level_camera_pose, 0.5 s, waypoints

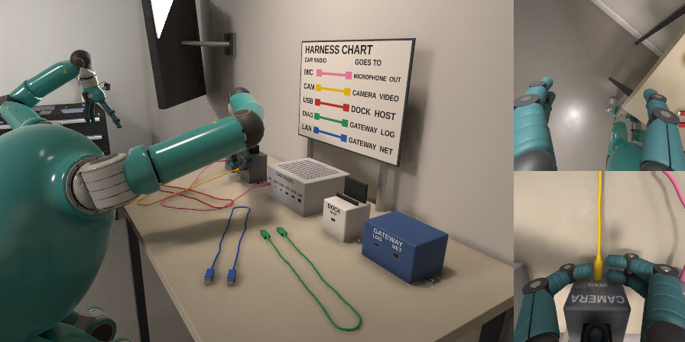R -62 384 1180, -3 100 -2, -56 0 83, 17, tips 0 -18 129, 12 16 130, -12 17 131. L -578 267 1388, 12 97 23, 89 0 -46, 126, tips 0 75 145, 12 -74 147, -12 -74 147. Base. Camera 432, 0 31 95, 100 0 0
R485596545497600498444500583017t500500500i500500500m500500500 L356567597512597523589500454126t500500500i500500500m500500500 B500500500

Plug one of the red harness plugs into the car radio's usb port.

R468589543497600497443500582048t500484501i500516500m500515499 L355567597511597522588500453126
